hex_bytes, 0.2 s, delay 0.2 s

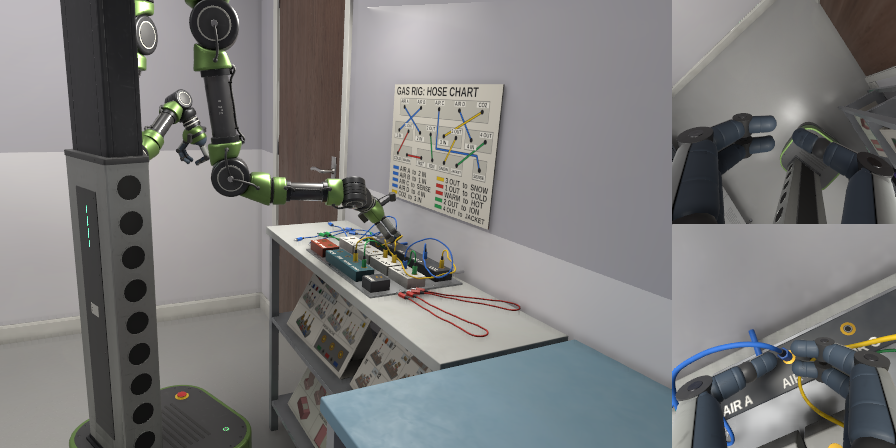R 200 423 1564, 66 73 17, 9 15 -98, 13, tips 0 -16 129, 12 15 130, -12 15 130. L -530 275 1967, -15 94 29, 95 23 -23, 16, tips 0 17 130, 12 -16 131, -12 -16 131. Base. Camera 1334, 1 24 97, 100 -3 0

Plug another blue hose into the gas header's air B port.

800800800800800800F028008437FF8007BC8038007BC7FE800800800800800800E0B800800800800800800800800800800800800
